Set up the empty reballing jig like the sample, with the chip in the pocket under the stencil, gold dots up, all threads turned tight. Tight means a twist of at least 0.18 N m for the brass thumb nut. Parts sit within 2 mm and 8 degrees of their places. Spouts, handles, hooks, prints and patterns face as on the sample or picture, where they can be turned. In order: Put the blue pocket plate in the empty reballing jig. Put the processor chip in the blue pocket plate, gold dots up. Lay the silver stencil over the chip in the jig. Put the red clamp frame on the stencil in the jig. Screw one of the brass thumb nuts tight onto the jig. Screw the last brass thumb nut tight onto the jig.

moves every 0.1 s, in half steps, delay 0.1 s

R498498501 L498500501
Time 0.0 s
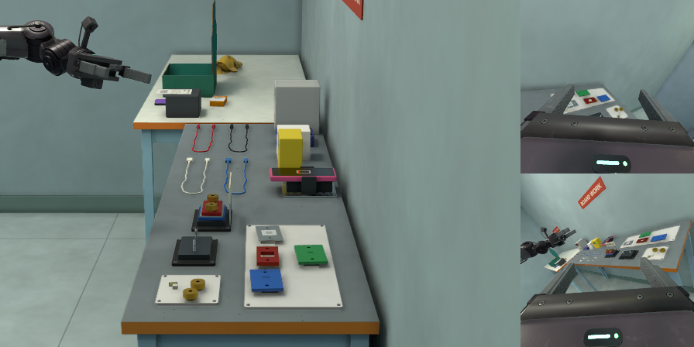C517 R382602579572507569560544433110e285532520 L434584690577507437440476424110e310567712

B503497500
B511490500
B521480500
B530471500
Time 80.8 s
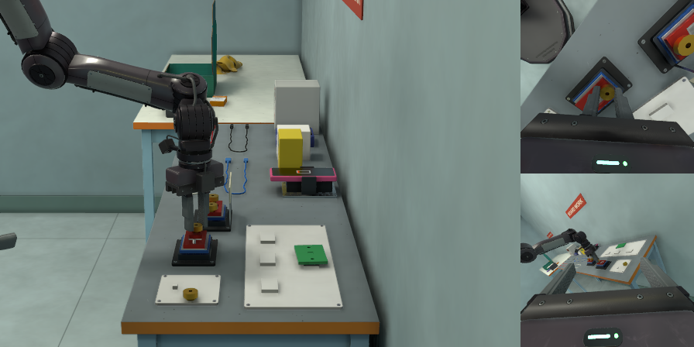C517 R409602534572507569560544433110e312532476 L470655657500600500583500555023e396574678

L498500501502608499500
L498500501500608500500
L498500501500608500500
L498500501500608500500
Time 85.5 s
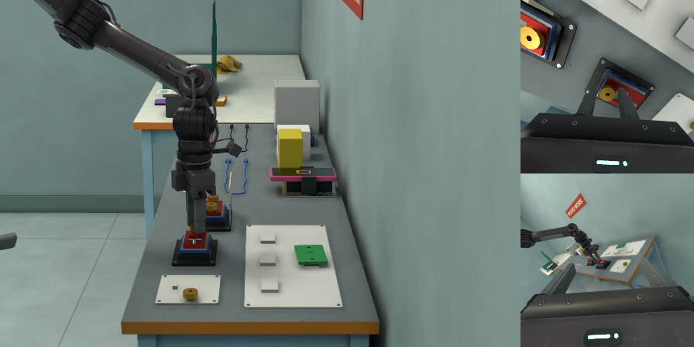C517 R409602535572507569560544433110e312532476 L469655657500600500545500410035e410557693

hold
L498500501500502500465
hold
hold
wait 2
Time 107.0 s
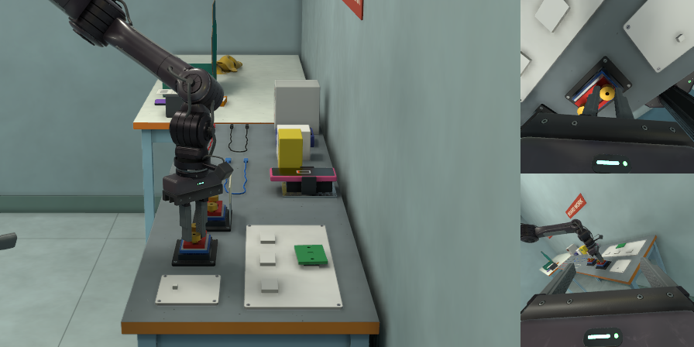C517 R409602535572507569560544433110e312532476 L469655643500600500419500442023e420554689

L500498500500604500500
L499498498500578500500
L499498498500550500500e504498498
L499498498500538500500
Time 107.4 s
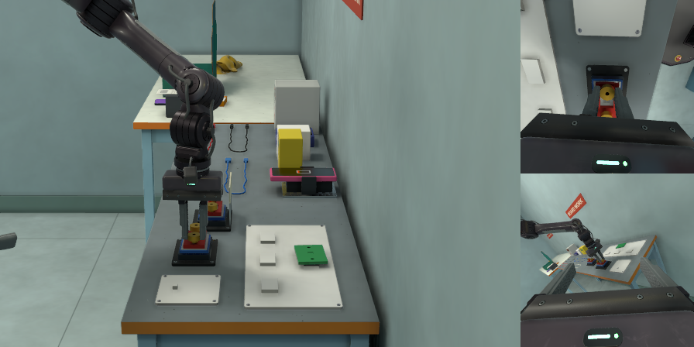C517 R409602535572507569560544433110e312532476 L470655643500600500401500515023e423550689

L499498498500534500500
L499498498500534500500e521478497
L499498498500534500500e539456494
L499498498500522500500e532462494
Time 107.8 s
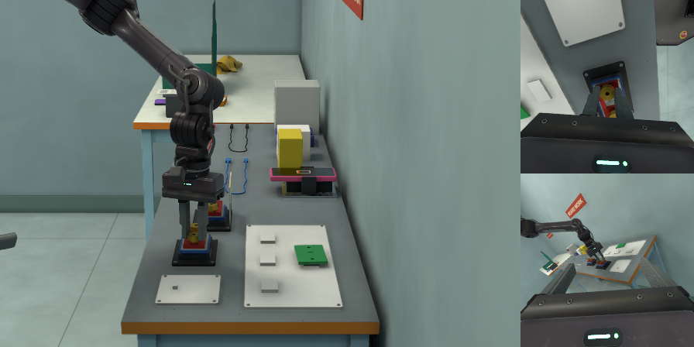C517 R409602535572507569560544433110e312532476 L470655643500600500409500541023e427545689

hold
hold
hold
L497498499500498500511
hold
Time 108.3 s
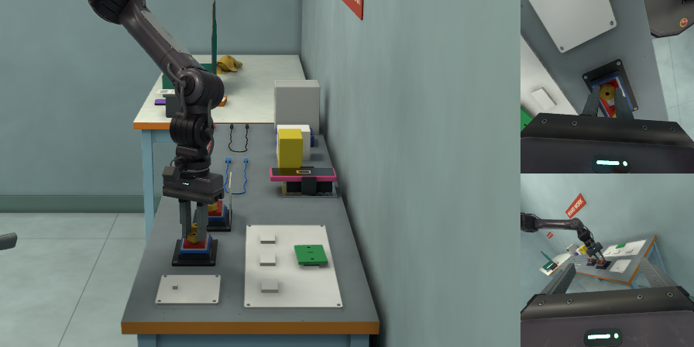C517 R409602535572507569560544433110e312532476 L470655643500600500412500547023e429543689

hold
L498498501
hold
L499498503500490500500
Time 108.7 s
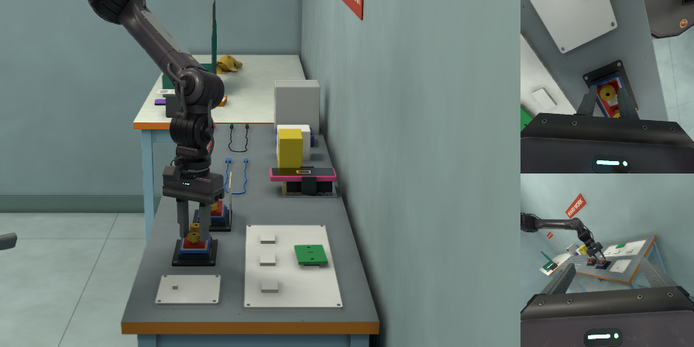C517 R409602534572507569560544433110e312532476 L470654642500600500412500547034e429543689

L497498503500474500500
L496500502500440500500
L498500501500410500500
L500498500500396500500
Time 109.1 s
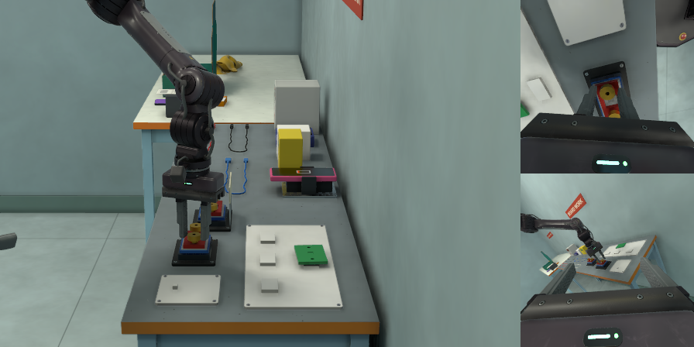C517 R409602534572507569560544433110e312532476 L470654643500600500403500525034e428544689

L498498501500392500500
L496500502500390500500
L498500501501392497500
L498500501502392499500
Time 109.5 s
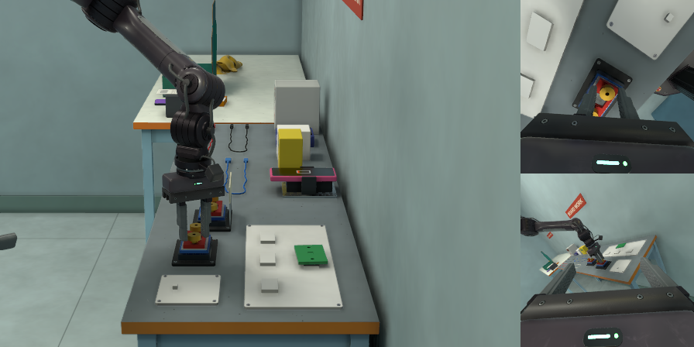C517 R409602534572507569560544433110e312532476 L470654642500600500415500447034e425547689

L498498501500392500500
L498498501499392498500
L497500499499392498500
L498500501500392500500
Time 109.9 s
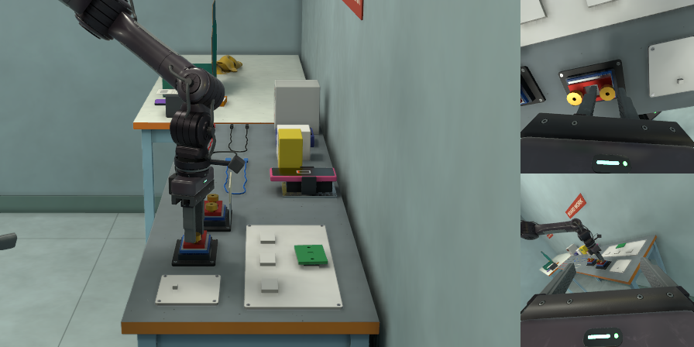C517 R409602534572507569560544433110e312532476 L470654643500600500481500402034e422551689

L499498503500392500500
L498498501500394500500
L498500501500392500500
L498500501500392500500
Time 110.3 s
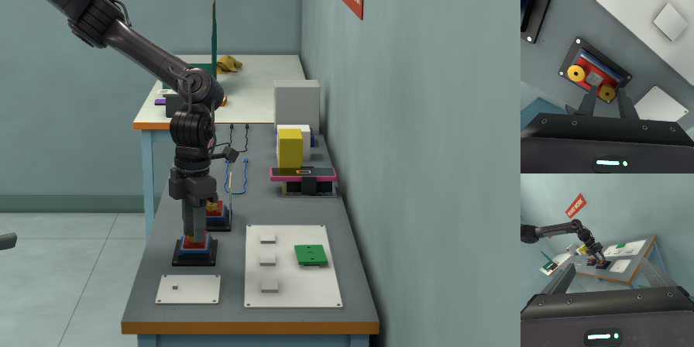C517 R409602535572507569560544433110e312532476 L470654642500600500559500419034e418556688

L497498499500392500500
L498498501499392498500
L498500501499392498500
L498500501500392500500
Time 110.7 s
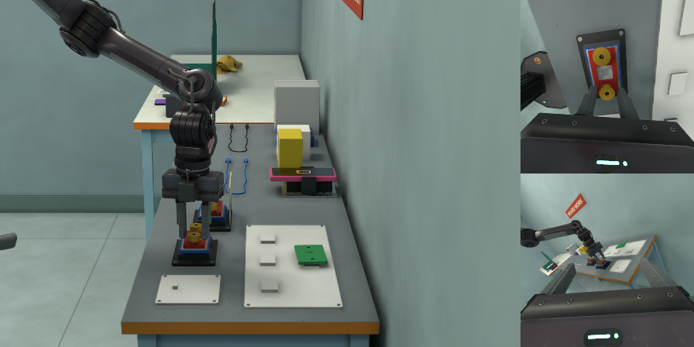C517 R409602534572507569560544433110e312532476 L470654642500600500599500489034e414560687

L498498501500392500500
L500498500500394500500e477528477
L498500501500394500500
L496500502500392500500
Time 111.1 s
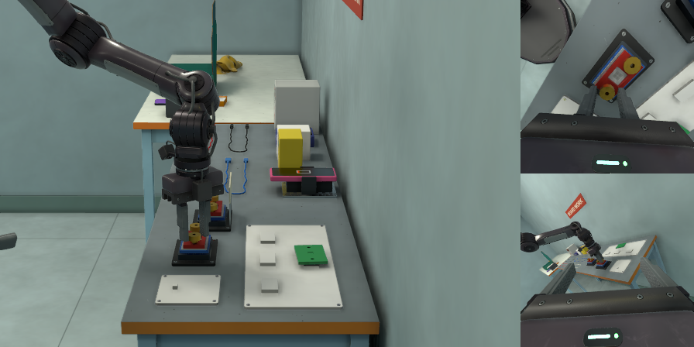C517 R409602534572507569560544433110e312532476 L470654642500600500569500572034e407567682

L498498501500392500500
L500498500500392500500
L498500501500392500500
L498500501500392500500
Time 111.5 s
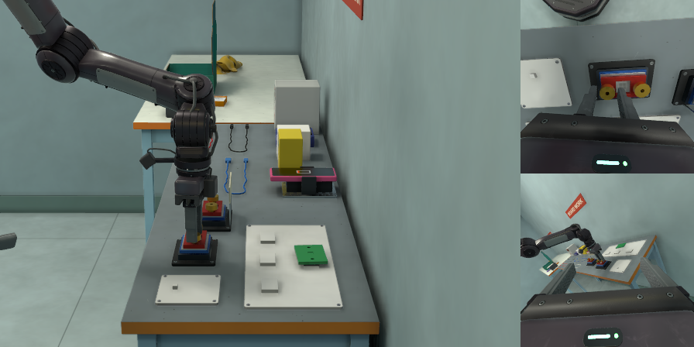C517 R409602534572507569560544433110e312532476 L470654642500600500494500600034e402573676

L498500501499394498500
L498500501499394498500
L498498501500398500500
L498498501502434499500
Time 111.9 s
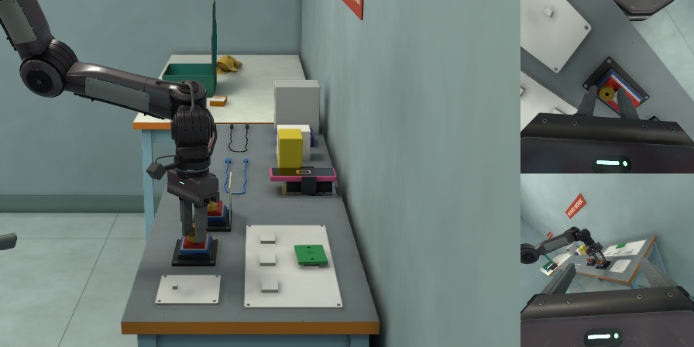C517 R409602534572507569560544433110e312532476 L470655642500600500423500564034e395578667

L498500501502476499500
hold
hold
L499498503500502500466
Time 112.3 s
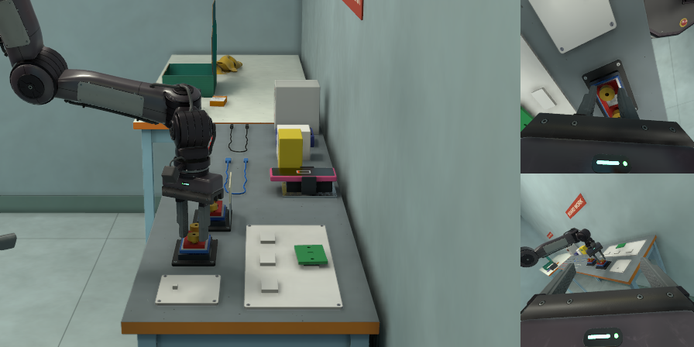C517 R409602534572507569560544433110e312532476 L469655642500600501412500547034e394579666

hold
hold
hold
hold
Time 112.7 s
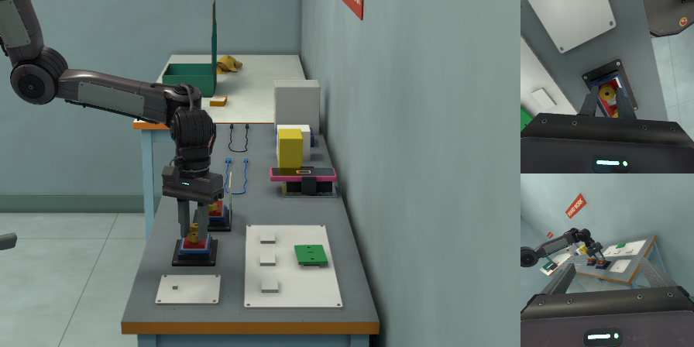C517 R409602534572507569560544433110e312532476 L470654642500600501412500548024e394579666

hold
hold
L498498501498512501500
L499498503498528501500
L501498502497560499500
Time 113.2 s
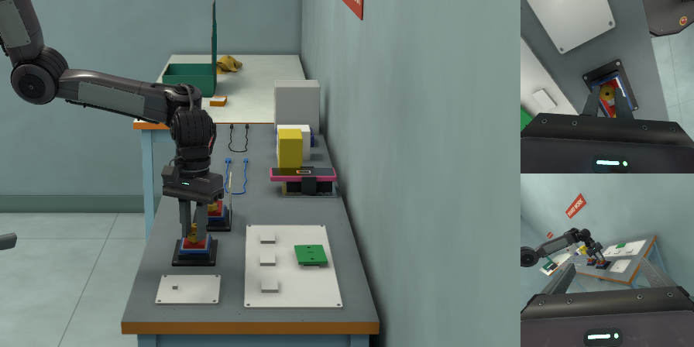C517 R409602534572507569560544433110e312532476 L470654642500600500414500551023e394579666

L500498500499590498500
L500498500499606498500
L500498500500610500500
L500498500500608500500
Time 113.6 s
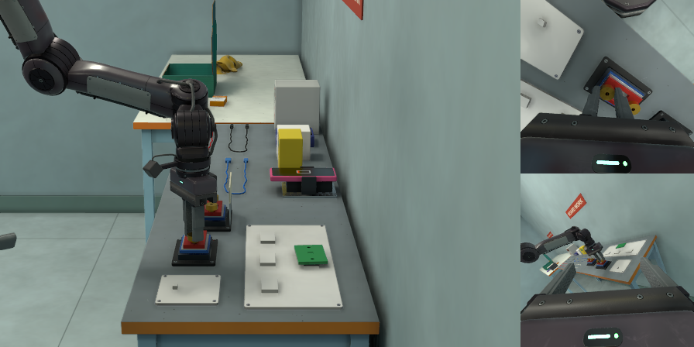C517 R409602535572507569560544433110e312532476 L470654642500600500468500595023e401573675

L500498500499608498500
L500498500499608498500
L500498500500608500500
L500498500500608500500
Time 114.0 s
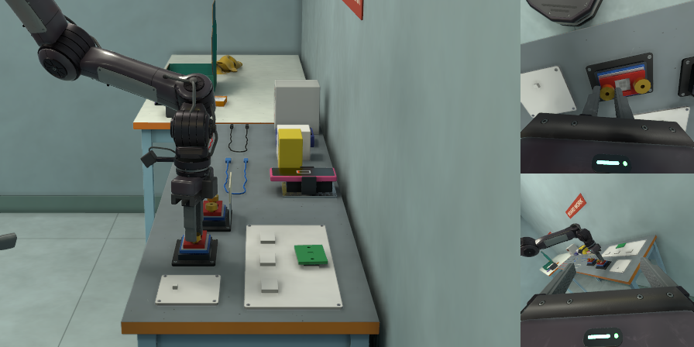C517 R409602534572507569560544433110e312532476 L470654642500600500539500592023e406569680

L500498500499608498500
L500498500499608498500
L500498500499608498500
L500498500499608498500
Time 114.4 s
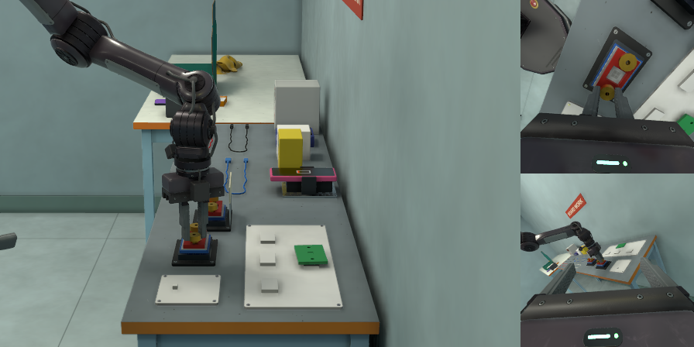C517 R409602534572507569560544433110e312532476 L470654643500600500597500524023e412562685

L500498500499608498500
L500498500499608498500
L500498500499610498500
L500498500499608498500
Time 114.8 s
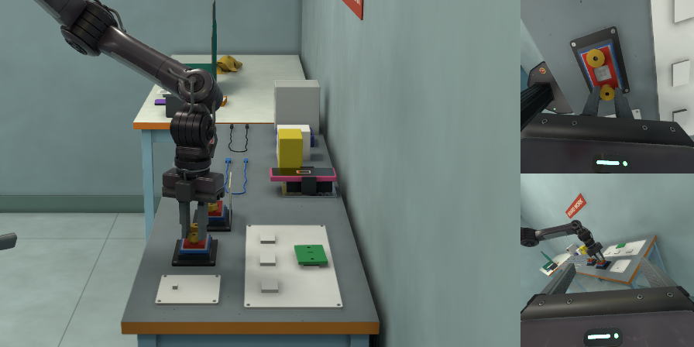C517 R409602535572507569560544433110e312532476 L470655643500600500589500454023e416558687

L500498500499608498500
L500498500499608498500
L500498500499610498500
L500498500499608498500
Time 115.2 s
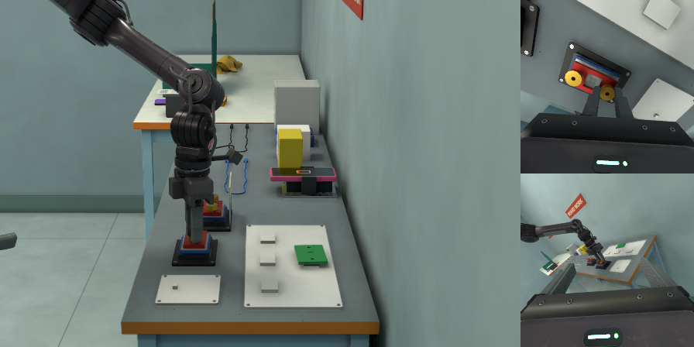C517 R409602535572507569560544433110e312532476 L470655643499600500516500401023e421552689

L500498500499608498500
L500498500499608498500
L500498500499610498500
L500498500499608498500
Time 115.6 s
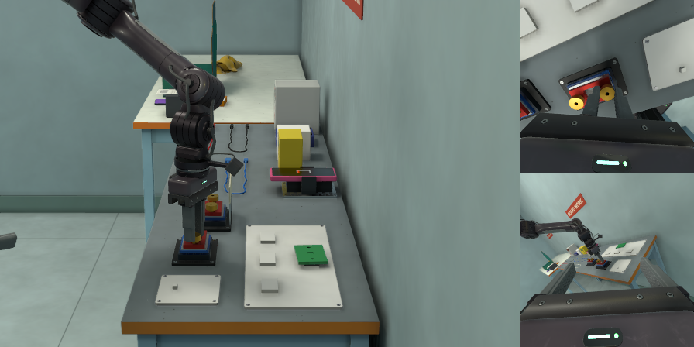C517 R409602535572507569560544433110e312532476 L470655642500600500439500421023e424548689

L500498500499608498500
L500498500500610500500
L500498500500606500500
L500498500500586500500
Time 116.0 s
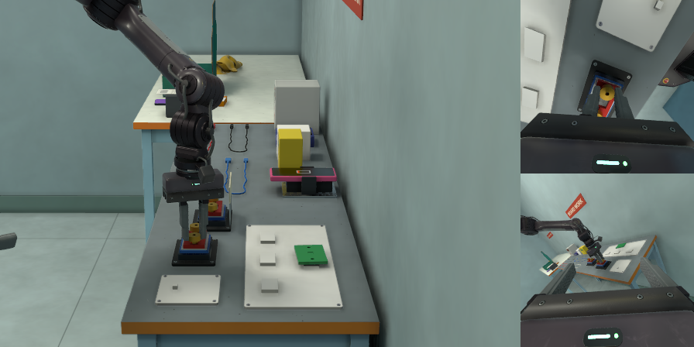C517 R409602535572507569560544433110e312532476 L470655642500600500402500482023e427545689

L501498502500562500500
L501498502500552500500
L500498500499550498500
L500498500500536500500e515480495
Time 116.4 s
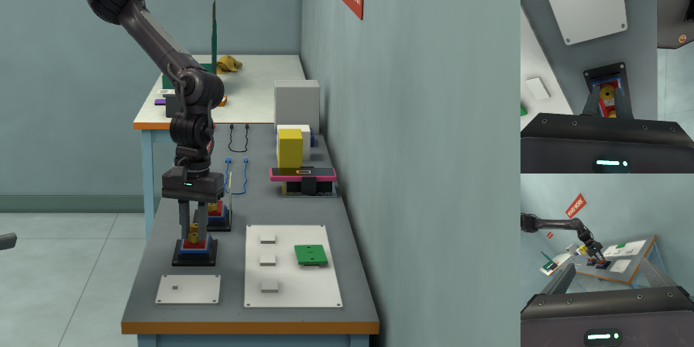C517 R409602534572507569560544433110e312532476 L470655642500600500406500535023e429543689

L500498500500516500500
hold
hold
L500498500500500500511
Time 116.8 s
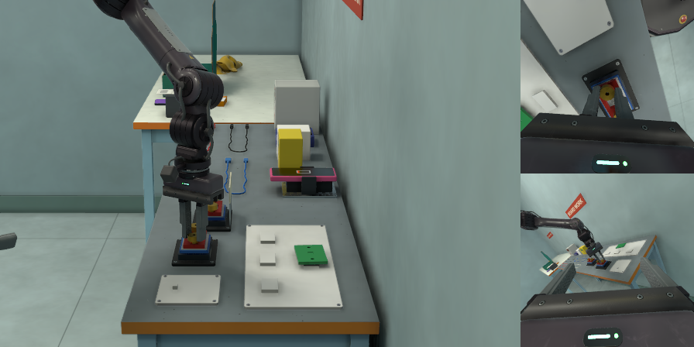C517 R409602535572507569560544433110e312532476 L470655642500600500414500551023e431540688

hold
hold
hold
L496500502500498500500
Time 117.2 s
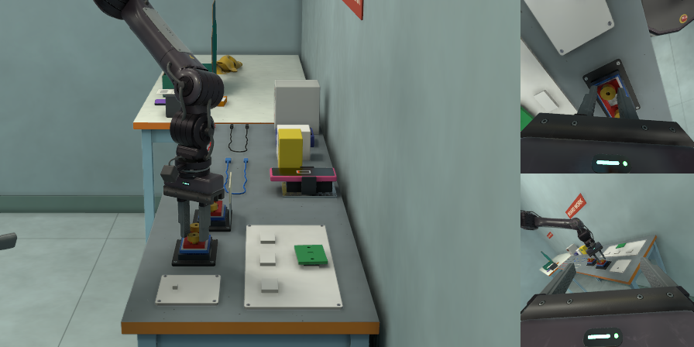C517 R409602534572507569560544433110e312532476 L470654642500600500414500551034e431540688

hold
L497498503500498500500
L498498501500488500500
L498498501500470500500
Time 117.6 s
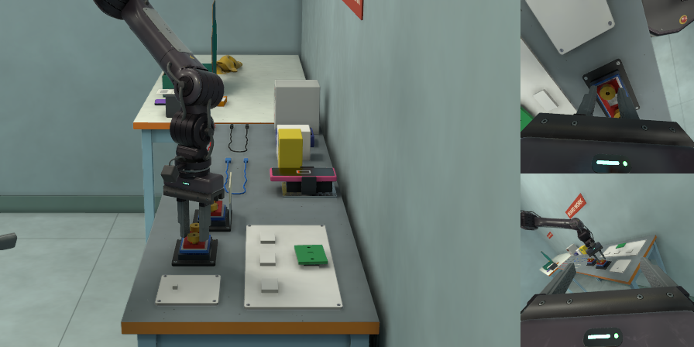C517 R409602534572507569560544433110e312532476 L470654643500600500413500549034e431540688

L496500502500438500500
L498500501500408500500
L498500501500394500500
L498498501500392500500
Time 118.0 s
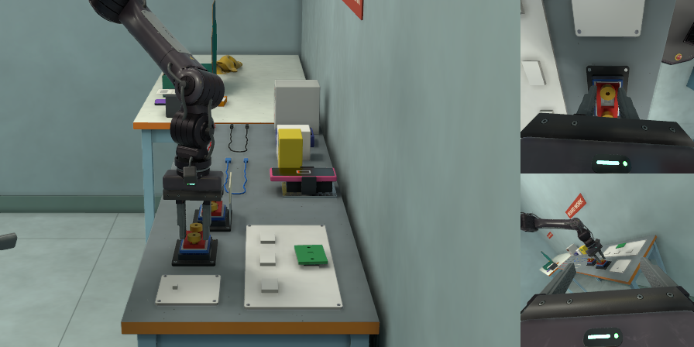C517 R409602534572507569560544433110e312532476 L470655642500600500401500488034e429543689

L496500502500392500500
L498500501500392500500
L498498501500392500500
L498498501500392500500
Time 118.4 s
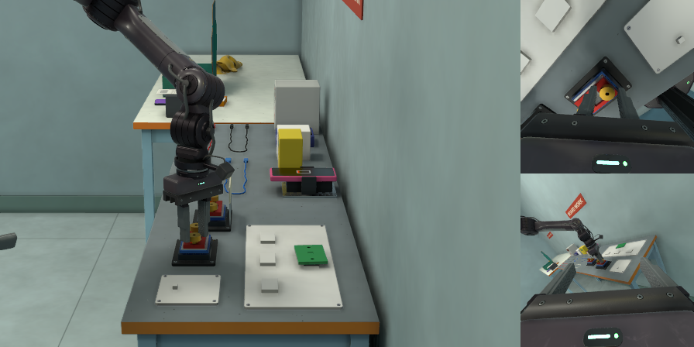C517 R409602535572507569560544433110e312532476 L470655643500600500442500419034e425547689

L498500501500392500500
L498500501500392500500
L498498501500392500500
L498498501500392500500
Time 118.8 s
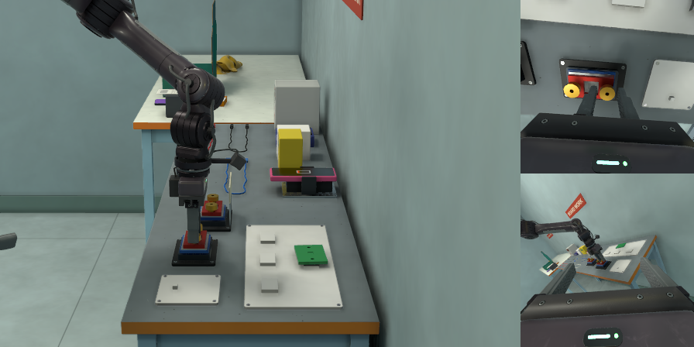C517 R409602535572507569560544433110e312532476 L470655643500600500520500402034e422551689

L498500501500392500500
L498500501500392500500
L498498501500392500500
L498498501500392500500
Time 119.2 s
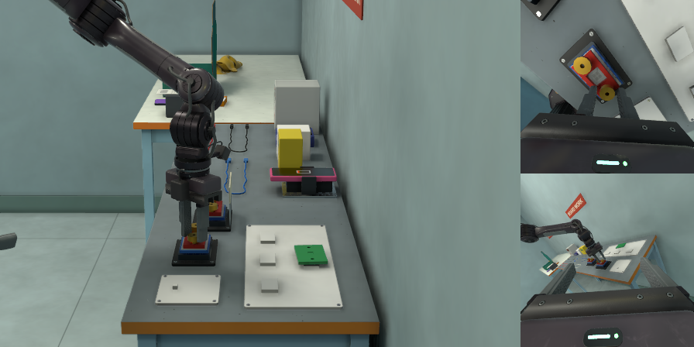C517 R409602535572507569560544433110e312532476 L470655642500600499585500448034e418555688

L498500501500392500500
L498500501500392500500
L498498501500394500500
L498498501500392500500
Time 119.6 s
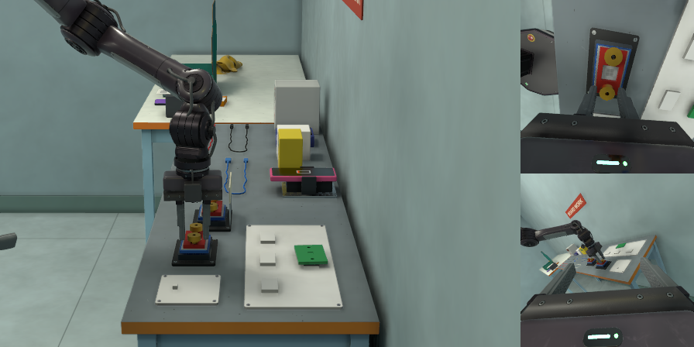C517 R409602534572507569560544433110e312532476 L470654643500600500596500526034e414560687

L498500501500392500500
L498500501500392500500
L500498500498392501500
L498498501498392501500
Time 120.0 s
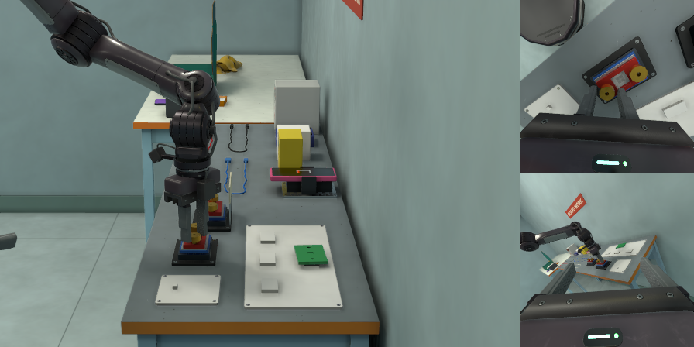C517 R409602534572507569560544433110e312532476 L470654642500600500546500589034e409565684

L498500501500392500500
L498500501500394500500
L498498501500394500500
L498500501500392500500
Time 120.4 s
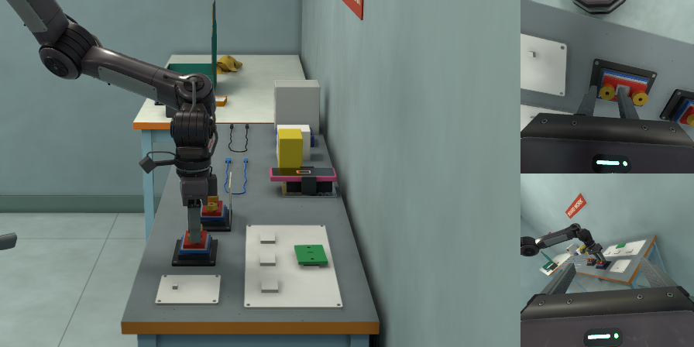C517 R409602534572507569560544433110e312532476 L470654643500600500467500594034e404570679

L498500501500392500500
L498498501500400500500
L498498501500438500500e489512481
L498500501500478500500
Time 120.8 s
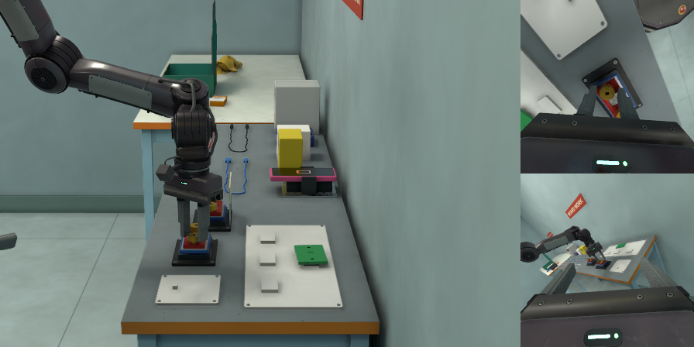C517 R409602534572507569560544433110e312532476 L470654642500600500416500555034e399575673

hold
hold
L498498501500502500466
hold
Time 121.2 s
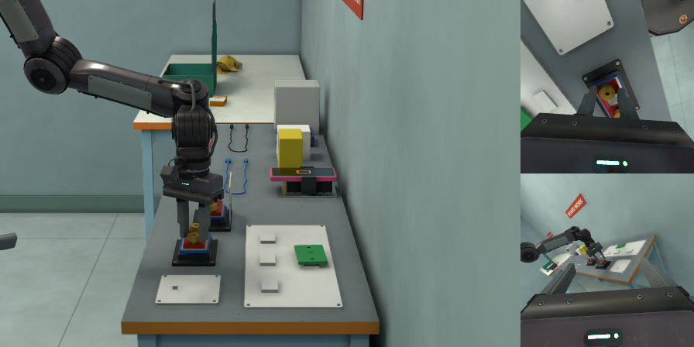C517 R409602534572507569560544433110e312532476 L470655643500600500414500551034e399575673

hold
hold
hold
hold
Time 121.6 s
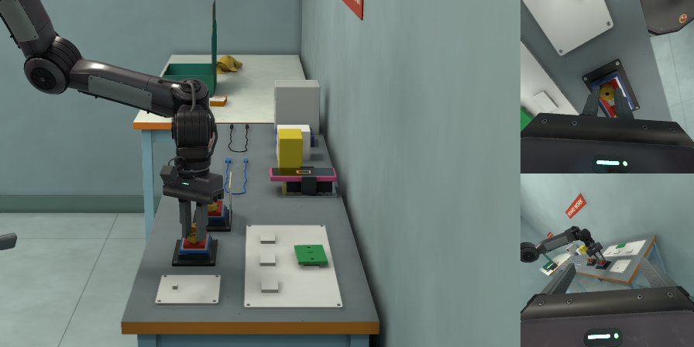C517 R409602534572507569560544433110e312532476 L470655642500600500414500552023e399575673

hold
L498500501500512500500
L498500501500532500500
L500500500500564500500
L500500500500592500500
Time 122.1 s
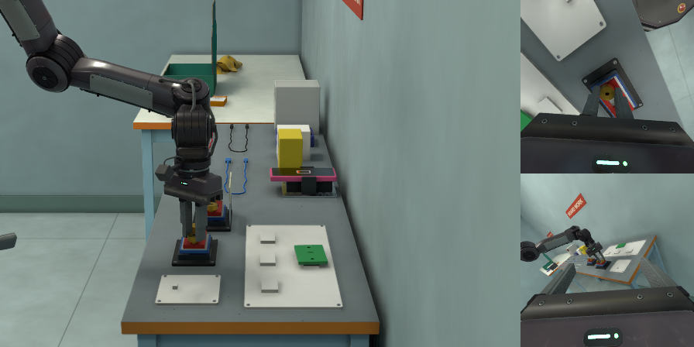C517 R409602534572507569560544433110e312532476 L470655642500600500431500572023e401573675

L500500500499606498500
L500500500499608498500
L500500500500608500500
L500500500500608500500
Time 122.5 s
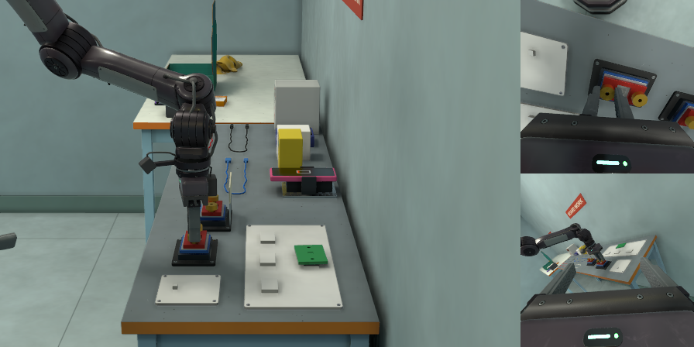C517 R409602534572507569560544433110e312532476 L470655642500600500494500600023e406569680

L500500500500608500500
L500500500499610498500
L500500500499610498500
L500500500500608500500
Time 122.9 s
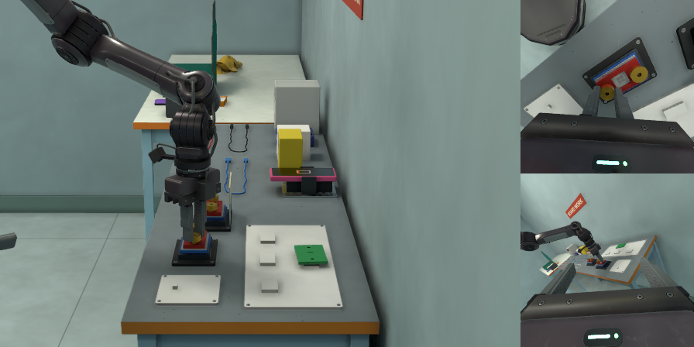C517 R409602534572507569560544433110e312532476 L470655643500600500570500571023e411563684

L499500498500608500500
L499500498499608498500
L499500498499608498500
L499500498499608498500
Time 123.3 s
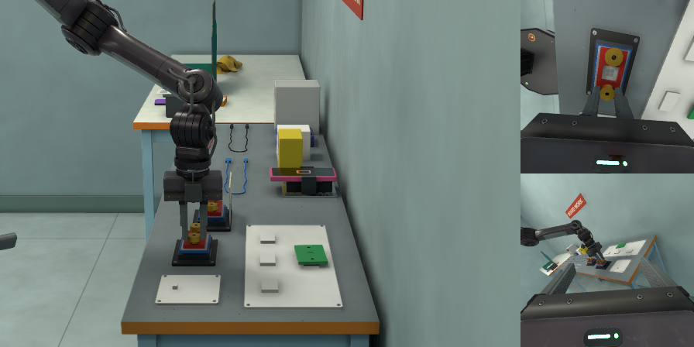C517 R409602535572507569560544433110e312532476 L470655643500600500600500497023e416558687

L499500498499608498500
L499500498499610498500
L499500498499610498500
L499500498499608498500
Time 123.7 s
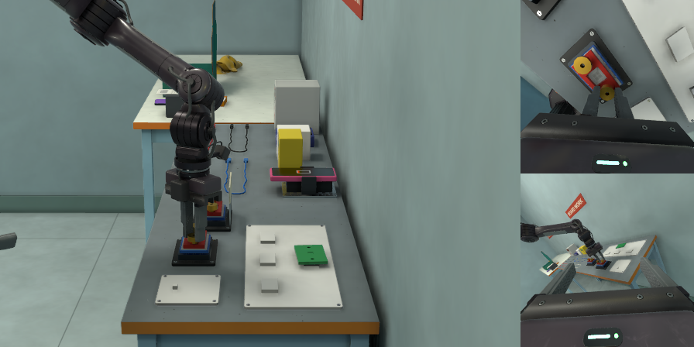C517 R409602535572507569560544433110e312532476 L470655643500600500557500418023e421553689

L499500498499608498500
L499500498499608498500
L499500498500608500500
L499500498500610500500
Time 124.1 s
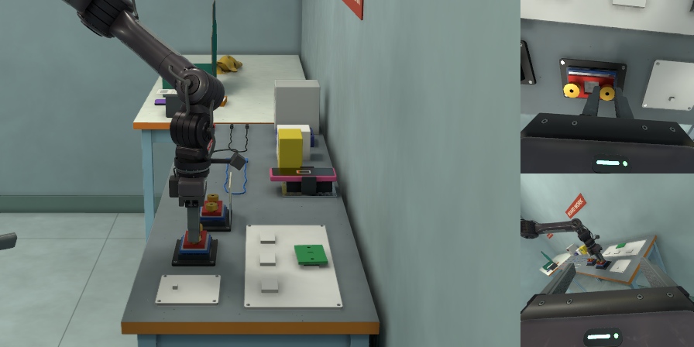C517 R409602535572507569560544433110e312532476 L470655643500600500479500402023e424549689

L497500499499610498500
L498500501499608498500
L498500501500608500500
L500500500500610500500
